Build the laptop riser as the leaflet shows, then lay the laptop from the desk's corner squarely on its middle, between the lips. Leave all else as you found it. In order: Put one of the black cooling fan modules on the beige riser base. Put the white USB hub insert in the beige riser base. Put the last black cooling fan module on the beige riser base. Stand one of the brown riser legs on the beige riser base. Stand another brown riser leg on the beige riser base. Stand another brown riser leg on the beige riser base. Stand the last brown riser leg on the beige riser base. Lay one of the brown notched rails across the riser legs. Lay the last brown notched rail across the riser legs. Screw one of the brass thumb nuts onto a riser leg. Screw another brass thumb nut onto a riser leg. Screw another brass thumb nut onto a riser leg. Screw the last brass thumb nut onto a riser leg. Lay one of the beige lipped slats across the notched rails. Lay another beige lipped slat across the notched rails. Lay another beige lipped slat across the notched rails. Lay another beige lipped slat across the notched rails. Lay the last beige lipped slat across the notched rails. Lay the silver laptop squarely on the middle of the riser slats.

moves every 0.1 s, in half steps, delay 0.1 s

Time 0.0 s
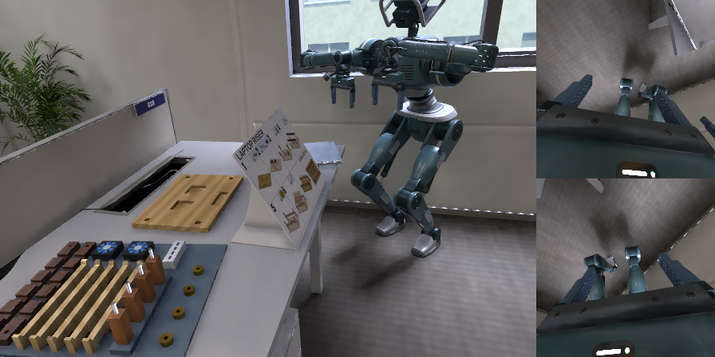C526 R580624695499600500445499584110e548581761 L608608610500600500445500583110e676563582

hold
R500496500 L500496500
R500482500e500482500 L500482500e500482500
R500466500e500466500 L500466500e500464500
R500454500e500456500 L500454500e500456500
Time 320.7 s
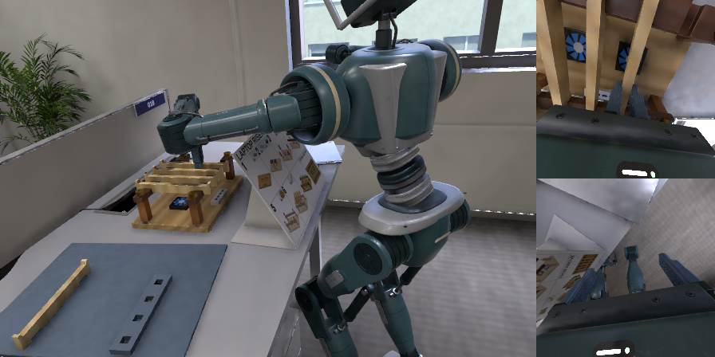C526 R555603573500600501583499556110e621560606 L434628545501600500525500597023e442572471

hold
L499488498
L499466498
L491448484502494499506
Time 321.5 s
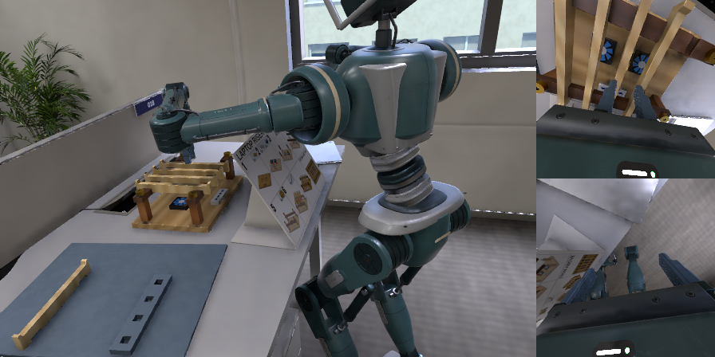C526 R555603573500600501583499556110e621560606 L426616530501600504505496600031e442566455

L440506384509454500500
L439506385508454502500
L439510385508454502500
L441514386508456502500
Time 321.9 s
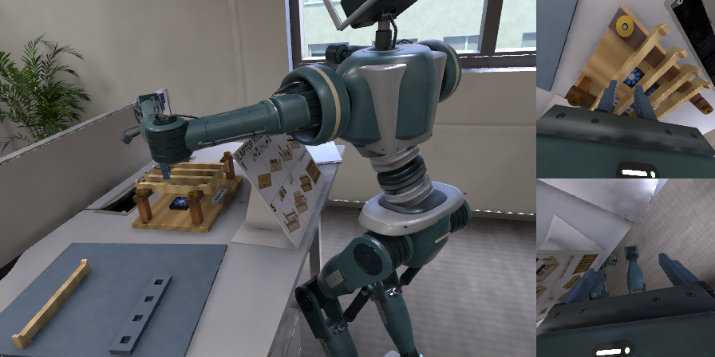C526 R555603573500600501583499556110e621560606 L413617505497599511470489595031e448563432

L440518387506456503500
L440522387507454505500
L439524385506454506500
L439524385504456507500
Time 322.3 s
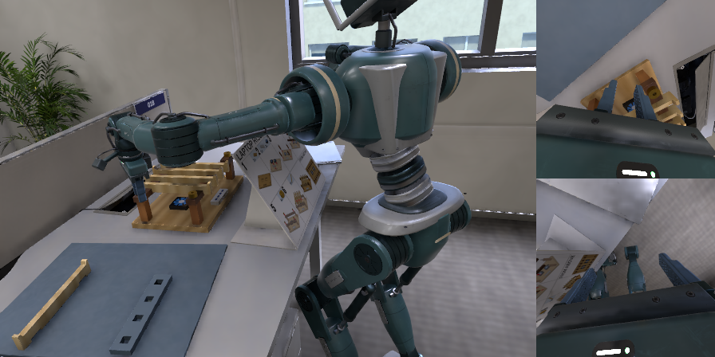C526 R555603573500600501583499556110e621560606 L399622480489598514440482578031e456558418

L440526387505456509500
L440526384505456509500
L440526384504456507500e515498482
L440526387504456507500
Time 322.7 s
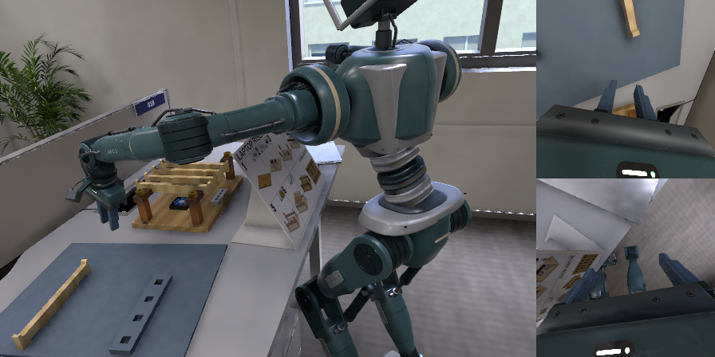C526 R555603573500600501583499556110e621560606 L386628454479597512419476553031e461556413

L439526385505456509500
L443524390504458507500
L450522402504462507500
L459518422501470506500
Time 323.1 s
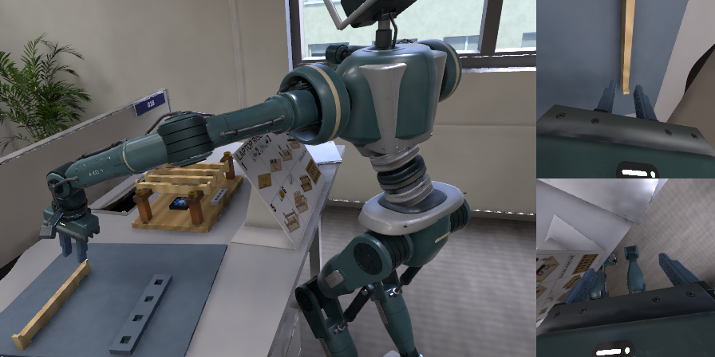C526 R555603573500600501583499556110e621560606 L373633431471595508408470524031e459557414

L470512446500478504500
L483506470502486503500
L493504488
hold
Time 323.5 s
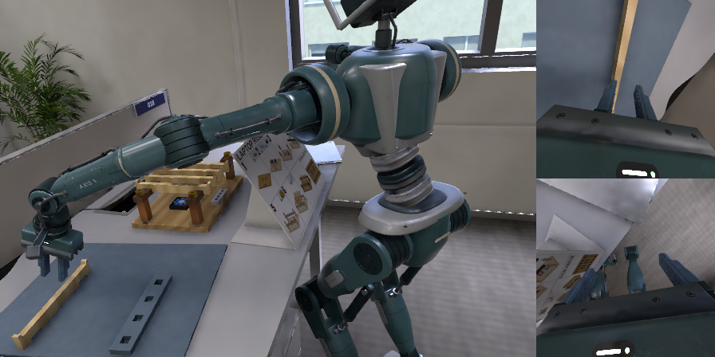C526 R555603573500600501583499556110e621560606 L369634422468594505406467513031e457558417

hold
hold
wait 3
L503516501
L503534501
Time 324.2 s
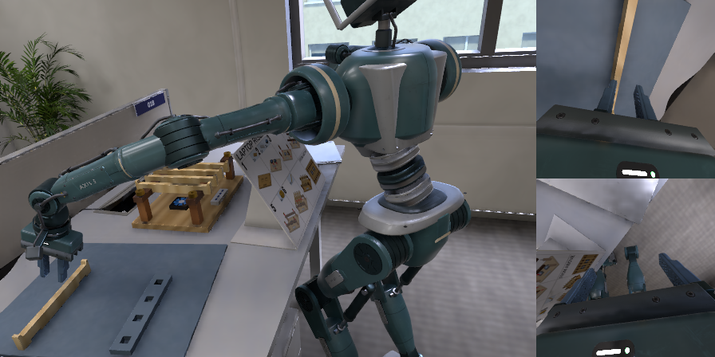C526 R555603573500600501583499556110e621559606 L369635422468594505406467513031e457559417

L501546502
L500550500
L500544500
L500532500498500501476
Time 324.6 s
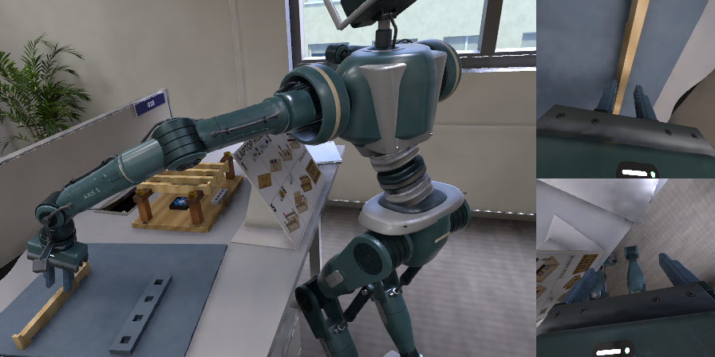C526 R555603573500600501583499556110e621559606 L369645422468595505406467513031e454561421

L500518500
hold
hold
hold
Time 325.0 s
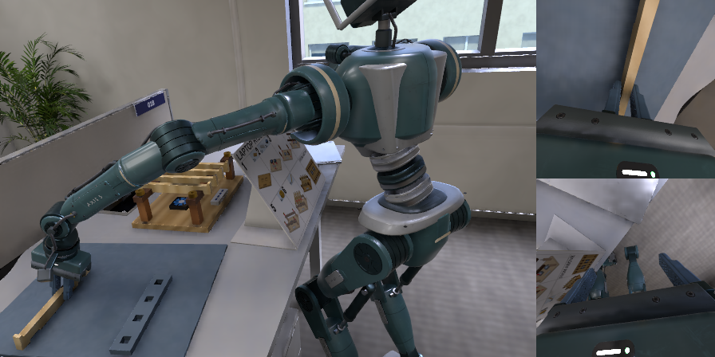C526 R555603573500600501583499556110e621559606 L369648422467594504407467514014e454562422

hold
L501496502
L502480503
L504460507501502497500
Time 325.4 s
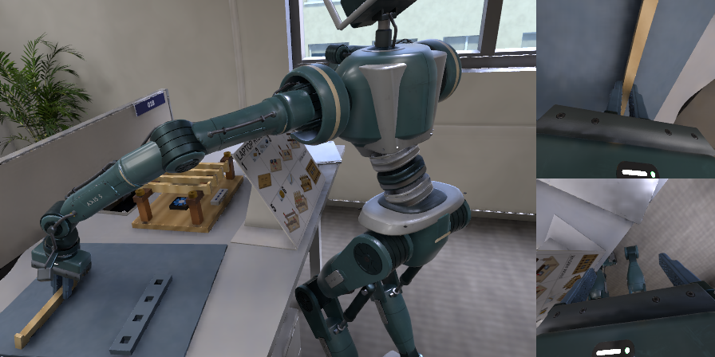C526 R555603573500600501583499556110e621560606 L369647423468594504407467514013e454561421

L516444528501510497500
L528438555500520500500
L539444582498530501500
L548454599499536498500e522488474
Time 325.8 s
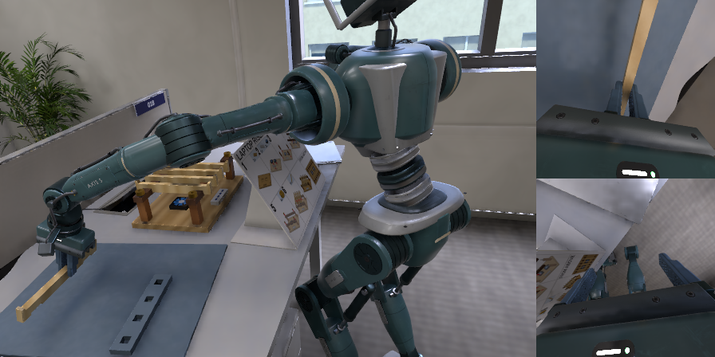C526 R555603573500600501583499556110e621559606 L375634434469595509409468527013e460556413

L553462608498538497500e515498482
L554462610498538497500e508496493
L554462610501538497500e500496500
L553462608500538496500e496504505
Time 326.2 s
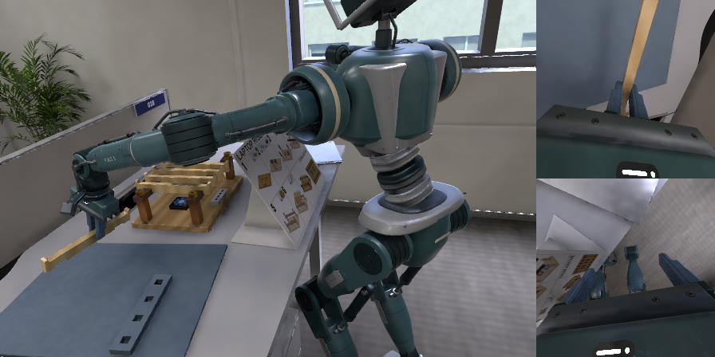C526 R555603573500600501583499556110e621560606 L387626458475595516420470552013e462555411

L553460608501540497500
L554462610499540498500
L555466611498538497500
L555470611498538497500
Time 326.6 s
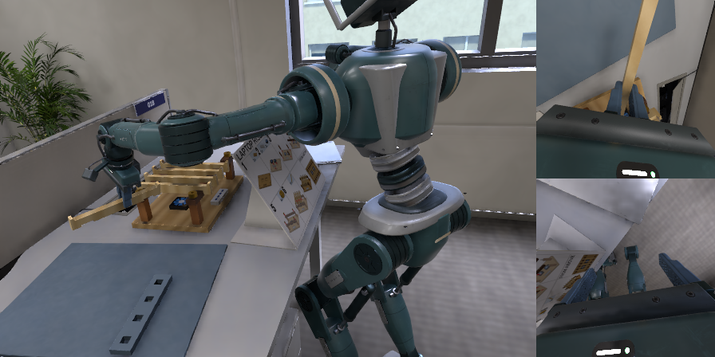C526 R555603573500600501583499556110e621560606 L399617482482596521439472574013e459557415

L556474609499540498500
L556478609499540498500
L555486611499540498500
L556490613499540498500
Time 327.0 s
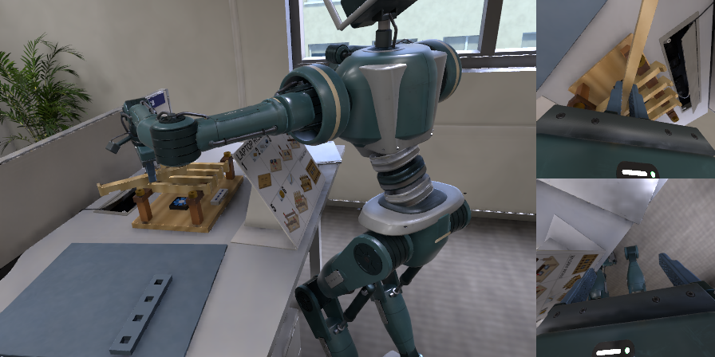C526 R555603573500600501583499556110e621560606 L410613503489597524460474588013e453559423

L558492612499540498500
L558494612497540499500e465518586
L556496613497540499500e469510593
L557496610497540499500e476514600
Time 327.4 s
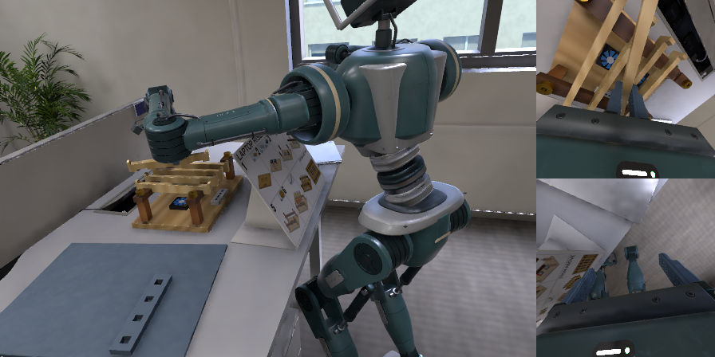C526 R555603573500600501583499556110e621559606 L423612528498597524489476596013e445564440

L557496610498540501500e483516605
L555502607500538500500e490510606
L543524586500530500500
L531544560500522500500
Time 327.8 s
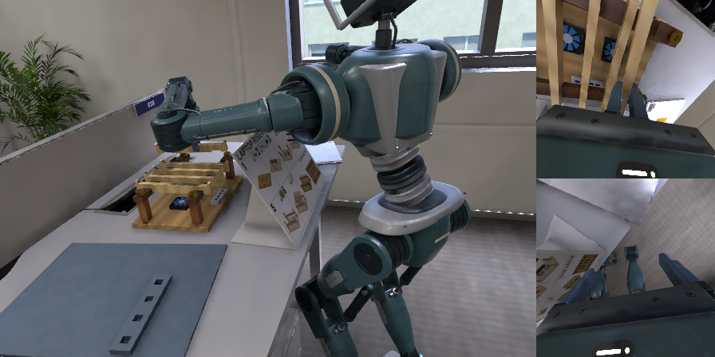C526 R555603573500600501583499556110e621560606 L436613553505597522520478595013e441568467

L517550530
L505540509
L500522500500500500500
hold
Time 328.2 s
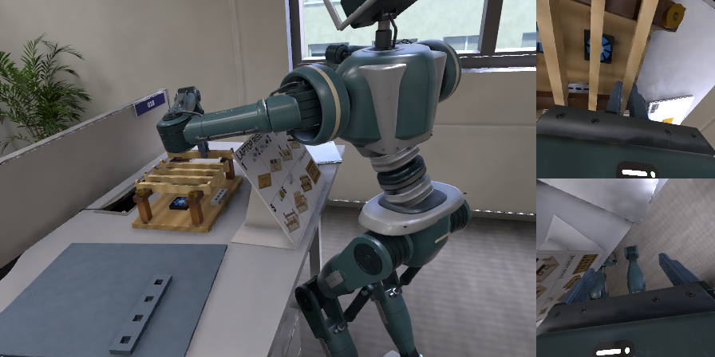C526 R555603573500600501583499556110e621560606 L438622557506598521524478594013e442571471

hold
hold
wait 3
L497504499
L497508499
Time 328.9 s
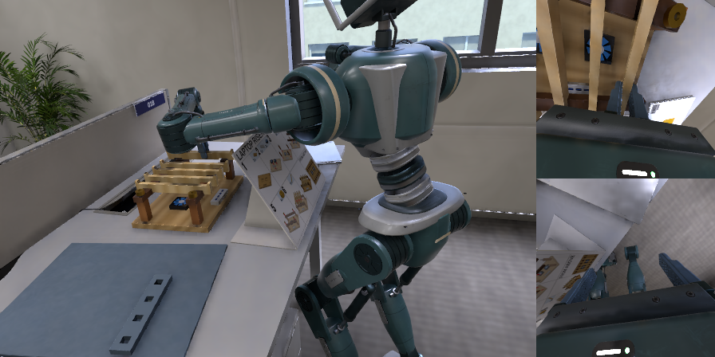C526 R555603573500600501583499556110e621560606 L438622557506598521524478594013e442571471

L497510499
L500508500
L501504497
L500502496498500501500
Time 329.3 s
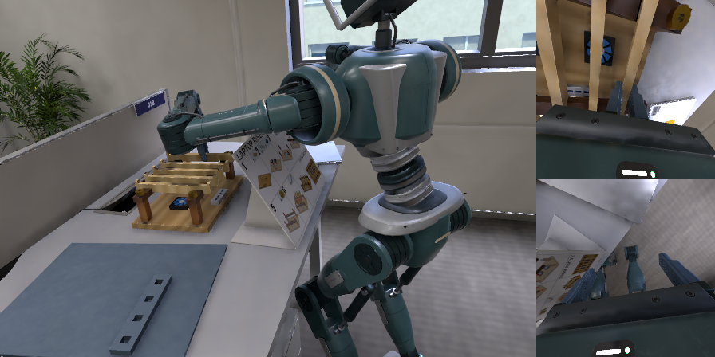C526 R555603573500600501583499556110e621560606 L438624557506598521524478594013e442572471

L499502498489500504500
L500502500478500505500
L501504502474500507500
L501504502476500506500
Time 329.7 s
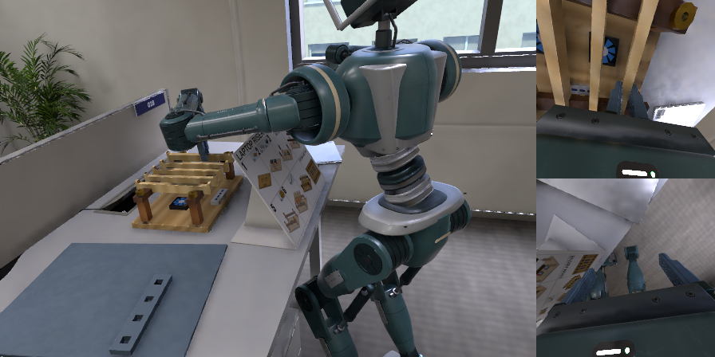C526 R555603573500600501583499556110e621560606 L438624557503599510525489596013e442571475

L501504502484500504500
L501504502492500502500
L500506500
L500506500
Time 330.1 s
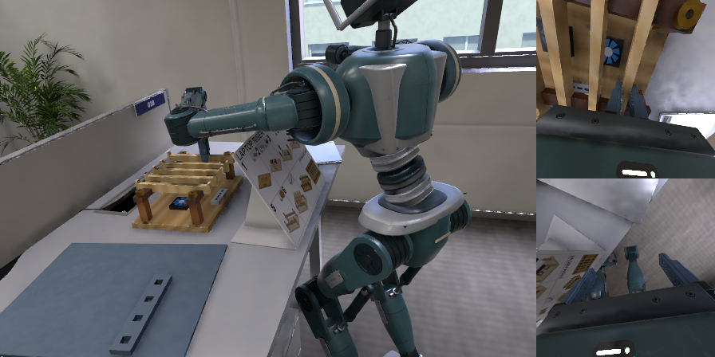C526 R555603573500600501583499556110e621560606 L438625557500600500525500597013e444571482

hold
hold
L500500500
L500498500
L497498502
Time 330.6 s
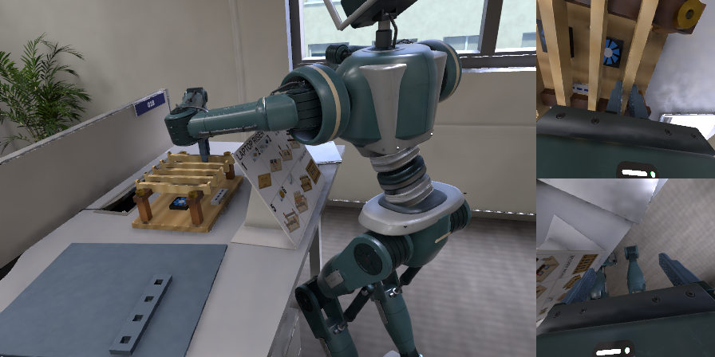C526 R555603573500600501583499556110e621560606 L438625557500600500525500597013e444571482

L495500503
L497500502
hold
hold
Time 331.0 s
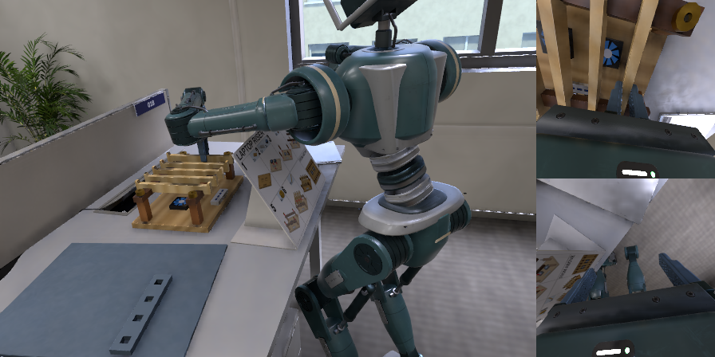C526 R555603573500600501583499556110e621560606 L437625557500600500525500597013e444571483

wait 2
L500502500
L500504500
L500506500
L500506500
L500508500
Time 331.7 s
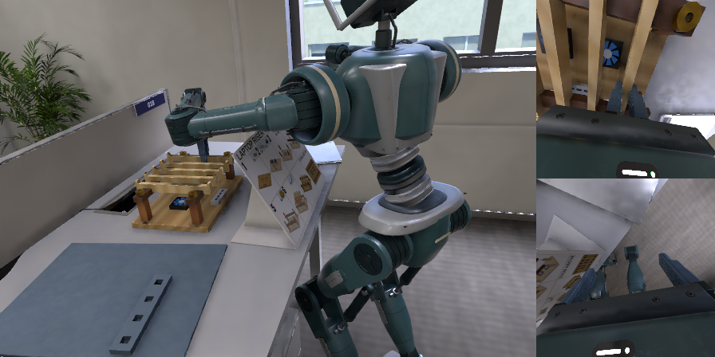C526 R555603573500600501583499556110e621560606 L437626557500600500525500597013e444571483

L500510500
L500512500499500503500
hold
hold
hold
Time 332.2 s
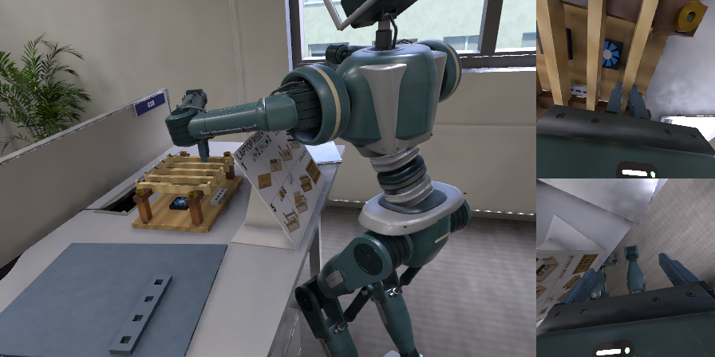C526 R555603573500600501583499556110e621560606 L437627557500600500525500597013e444571483

L500502500500500500512
hold
hold
hold
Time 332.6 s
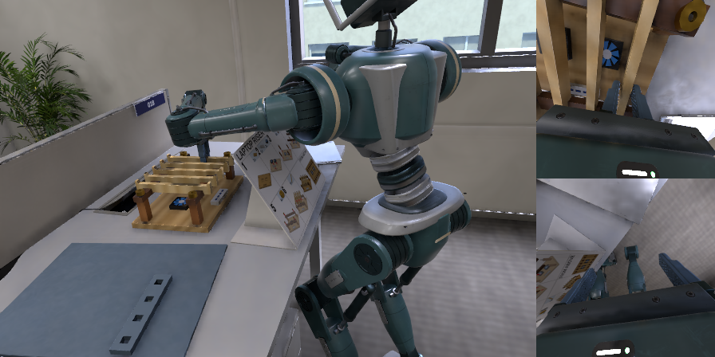C526 R555603573500600501583499556110e621560606 L437628557500600500525500597025e444572483

L500496500
L500484500
L500468500
L500454500e497476499
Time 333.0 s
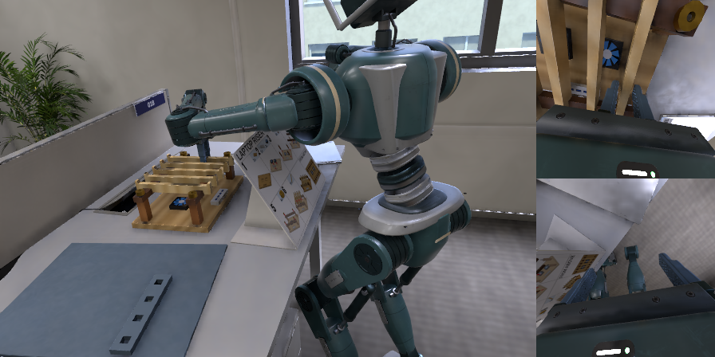C526 R555603573500600501583499556110e621560606 L437625557500600500525500597025e444570483

L500446500e497472499
L500452500
L500466500
L500484500
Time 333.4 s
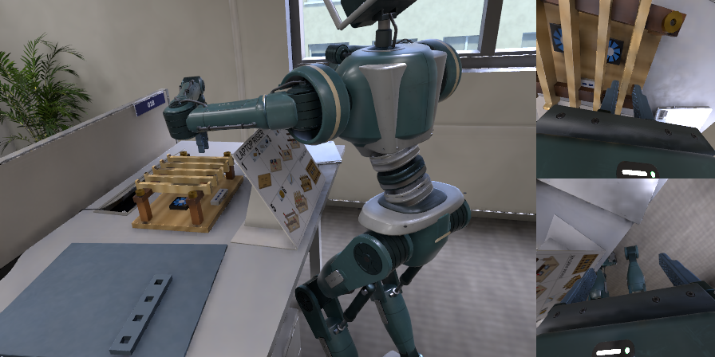C526 R555603573500600501583499556110e621559606 L437615557500600500525500597025e443566483

L500496500
hold
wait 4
B501498496
B506491485
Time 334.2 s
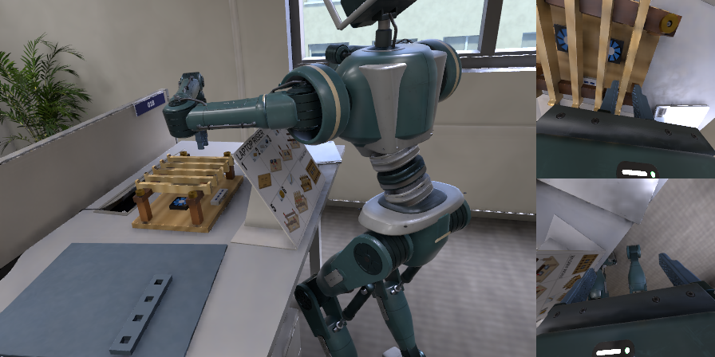C526 R555603573500600501583499556110e621559606 L437614557500600500525500597025e443565483

B511482470
B514476460
B515476459
B512480467
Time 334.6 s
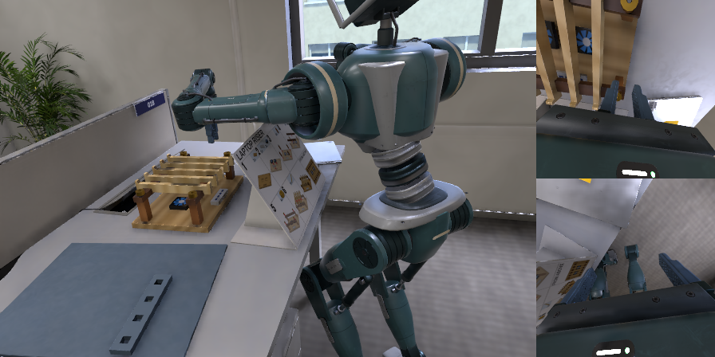C526 R568603583500600501588499548110e638559610 L449614579500600500534500594025e449565508

B507488481
hold
hold
hold
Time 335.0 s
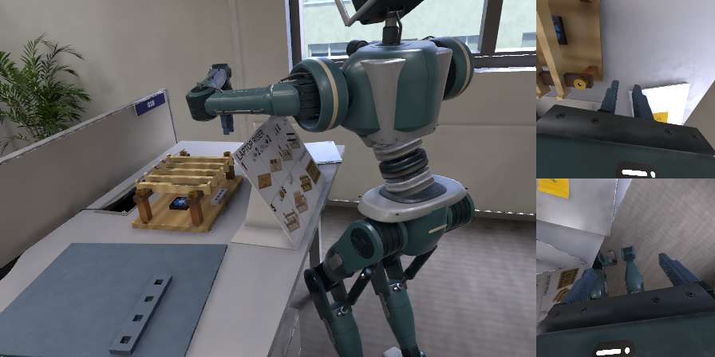C526 R575603588500600501590500544110e644560611 L456614589500600500539501592025e451565515

hold
hold
hold
hold
Le499492498
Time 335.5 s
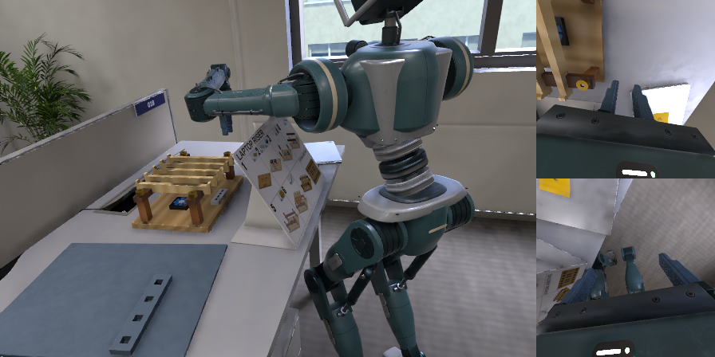C526 R574603587500600501590499544110e644559611 L455614589500600500538500592025e451565515

Le498474501
Le496464497
Re501502502 Le499460498
Le501460497
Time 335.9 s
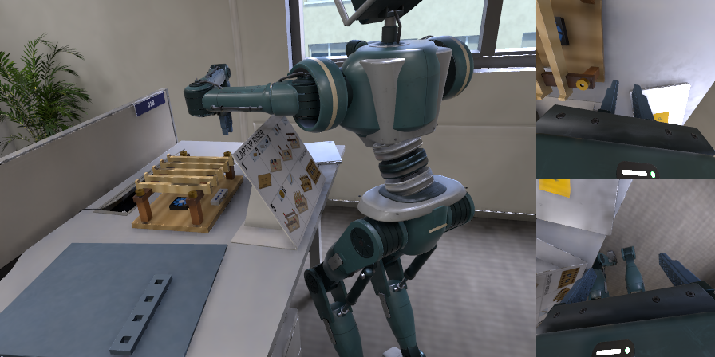C526 R574603587500600501590499544110e644560611 L455614589500600500538500592025e450559514

L501498502e504456503
Le505462504
Le505462502
Le508458502
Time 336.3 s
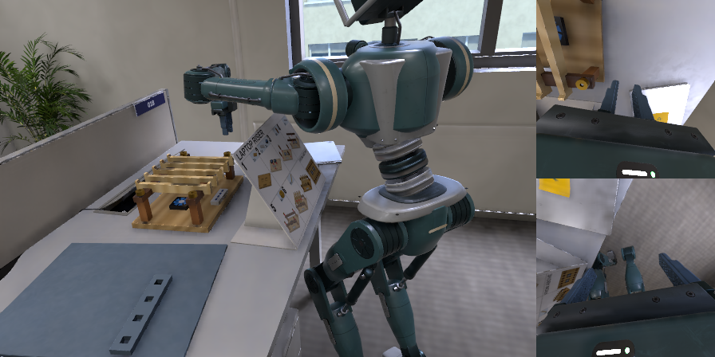C526 R574603588500600501590499544110e644560611 L455614589500600500538500592025e451552515

Le509462504
hold
hold
hold
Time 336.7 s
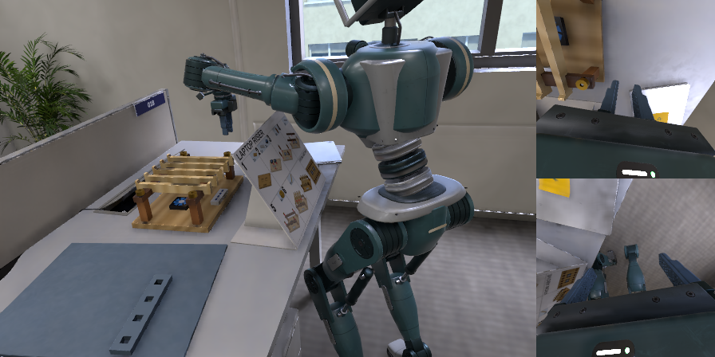C526 R574603587500600501590499544110e644560611 L455614589500600500538500592025e453545515

R491516509499502503500 L507494508502506499540
R483534519497506504500 L519490517502516499540
R472550527497508506500 L538512536503530498540
R462564535498510508500 L554538552507542496540
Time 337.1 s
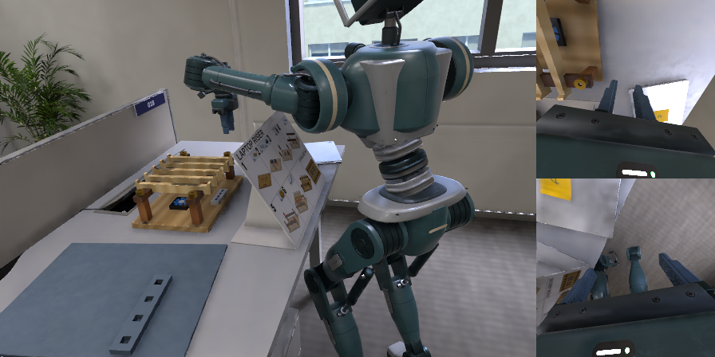C526 R572608590499600499591502541110e644564611 L458613592501600501546499589038e454546519

R455576543496512509500 L566556564508552493540e526530559
R453582547497514511500 L573562569508558493540e534534566
R455582546497514511500 L576564570507558492540e542546571
R455576543497512511500 L575564568508558489540e548552570
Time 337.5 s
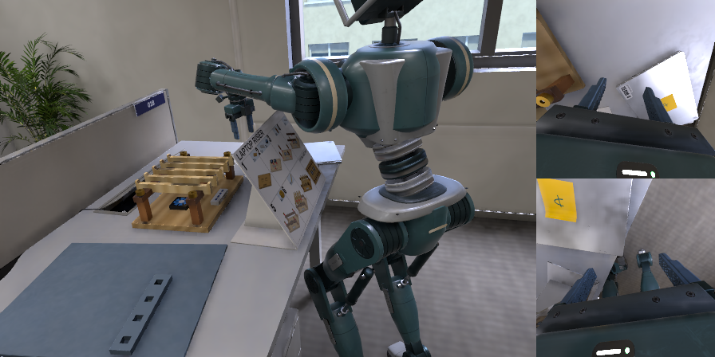C526 R562624600491600497594509532110e640573610 L473625606507600505577492563074e461554533

R461564538499510510500 L568560561507552492500
R471552530498510508500 L559550552505544493500
R480534522498508505500 L542536538504534495500
R486522512 L527524524503522496500
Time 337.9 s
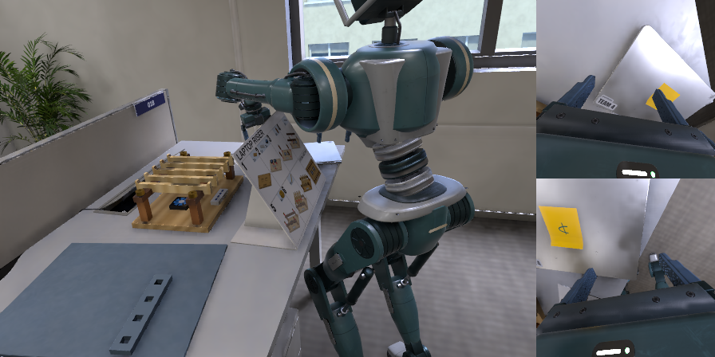C526 R555638608485599496596516524110e637579610 L487637618515599504594484531110e473564545

R493510504 L513512511503510498500
R498504501501500502500 L504504503502504499500
R501500502 L500500500
hold
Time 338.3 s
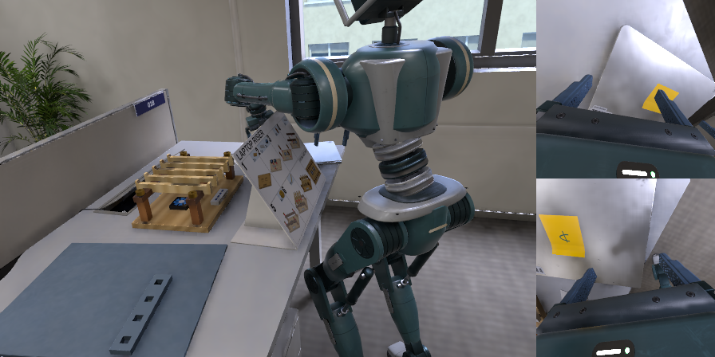C526 R553640609484599496596517524110e637580610 L490639620517599504596483523110e475566546

hold
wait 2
R496506493 L495504498500498500500
R491512489 L492510498
R490520490 L496518497
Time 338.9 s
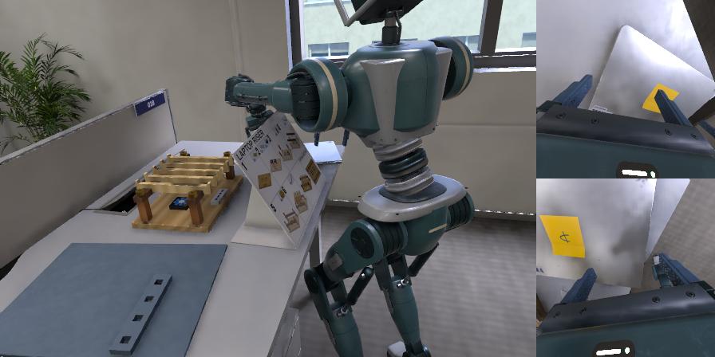C526 R553640608484599496596517524110e636580609 L490640620517599504596483524110e474566546

R492524498 L503524498
R495526498 L507526501
R495526498 L507526501
R493524499 L507524501
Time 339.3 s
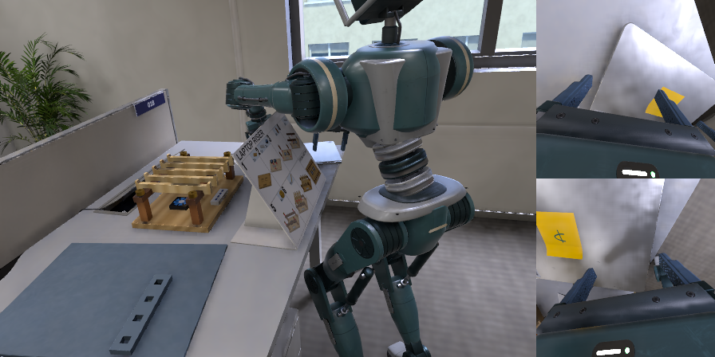C526 R551646607484599496596517524110e634583609 L490645620517599504596483524110e475570546

R494522501 L507522501
R496518500 L504518500
R496512500 L504512500
R491512500498500501500 L507506501
